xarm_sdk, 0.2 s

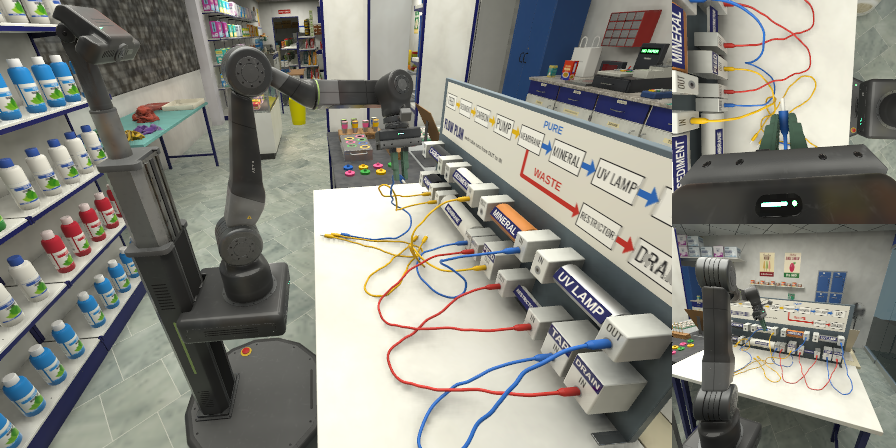R 518 17 297, 4 -35 -93, -99 -11 0, 12. Base. Camera 305 -789 635, 4 86 -51, 100 -7 -5
arm.set_servo_cartesian([517.9, 17.1, 296.9, -179.9, -20.9, -83.9])
arm.set_gripper_position(96)
base.move(0.0, 0.0, 0.0)

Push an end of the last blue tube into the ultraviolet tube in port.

arm.set_servo_cartesian([529.2, -31.6, 324.4, -180.0, -20.9, -76.9])
arm.set_gripper_position(2)
base.move(-0.2, -0.1, 0.0)
